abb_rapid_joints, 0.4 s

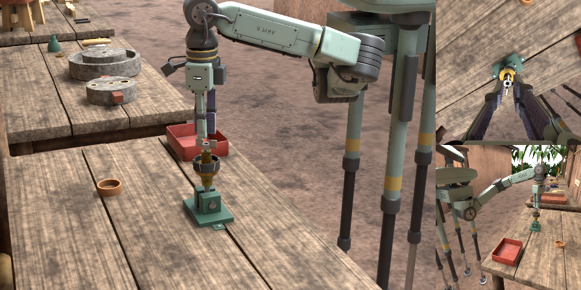R joints -82 114 75 80 68 107 18, 645 326 202, 0 0 -100, -39 -92 0, 18. Torso joints 558. Base. Camera 845 1553 666, -17 -91 -38, -98 19 -2
MoveAbsJ [-82.3,113.6,75.4,80.3,68.2,107.0,18.4], vmax, fine, tool0;
g_MoveTo 18.4;
Set_torso [558.0];
Set_base [0.0,0.0,0.0];

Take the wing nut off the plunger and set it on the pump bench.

MoveAbsJ [-82.7,112.7,74.5,80.3,69.2,107.7,18.7], vmax, fine, tool0;
g_MoveTo 40.0;
Set_base [0.1,0.0,0.0];
